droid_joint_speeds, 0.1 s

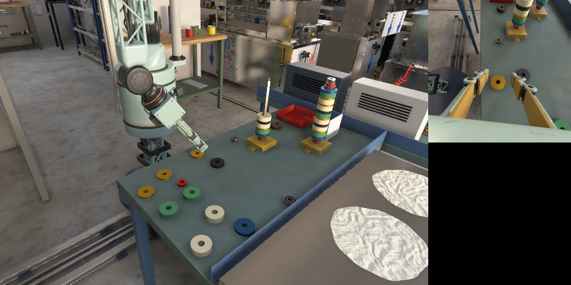R joints 33 46 132 67 36 3, 542 -111 65, 13 57 -81, 98 -21 0, 69. Torso joints 162. Camera 1252 -669 609, -63 58 -52, 67 74 2

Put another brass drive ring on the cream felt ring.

[0.00, 0.00, 0.00, 0.00, 0.00, 0.00, 0.61, 0.000]
